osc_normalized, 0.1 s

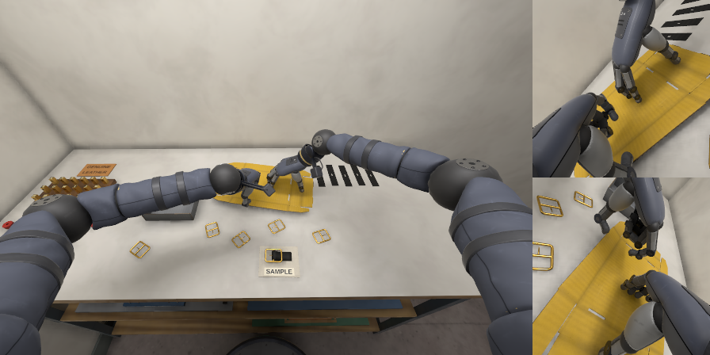R 615 -71 19, -1 -5 -100, 17 98 -5, 93, tips 15 -7 124, 21 101 125, 4 101 125, -12 101 122, -27 97 106. L 569 46 38, 7 -2 -100, -95 31 -7, 34, tips 15 -13 109, 15 -80 110, 7 -43 75, -10 -40 66, -22 -39 60. Base. Head 0 46. Camera 130 0 574, 69 0 -72, 0 -100 0

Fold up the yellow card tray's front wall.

[-0.006, -0.003, -0.022, 0.000, 0.000, 0.000, -0.95, 0.000, 0.000, 0.000, 0.000, 0.000, 0.000, 0.000, 0.000, 0.000, 0.000, 0.000, 0.000, 0.000, 0.000, 0.000, 0.000, 0.000, 0.000, 0.000, 0.000, 0.000, 0.31, 0.000, 0.000, 0.000, 0.000, 0.000, 0.000, 0.000, 0.000, 0.000, 0.000, 0.000, 0.000, 0.000, 0.000, 0.000, 0.000, 0.000, 0.000, 0.000, 0.000]
